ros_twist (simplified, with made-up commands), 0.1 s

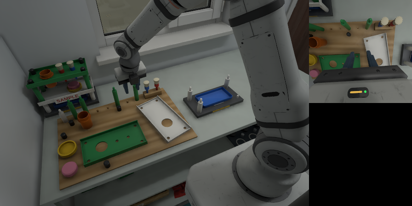R 537 252 184, 23 0 -97, 5 -100 1, 38. Base. Camera -70 375 674, 68 -25 -69, -38 -92 -5

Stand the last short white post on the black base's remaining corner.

twist: {linear: {x: 0.079, y: 0.214, z: -0.003}, angular: {x: 0.08, y: -0.24, z: 0.02}}
gripper: {position: 0.038}
cmd_vel: {linear: {x: 0.000, y: 0.000}, angular: {z: 0.00}}
